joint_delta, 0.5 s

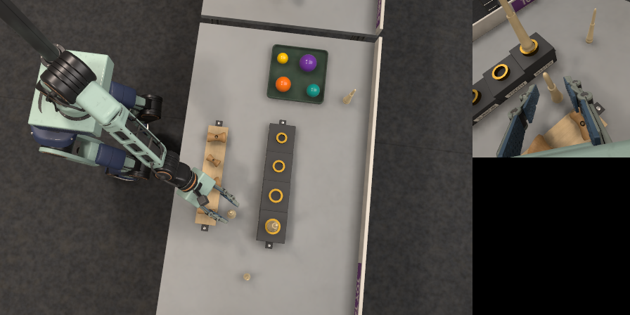R joints 24 24 -7 119 -36 -9 -145, 566 -298 104, 63 -31 -71, -45 -89 0, 51. Torso joints 290. Base. Camera 609 -371 1499, -3 17 -98, 99 13 0

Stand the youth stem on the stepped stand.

R474544470478521474492500 B500500500
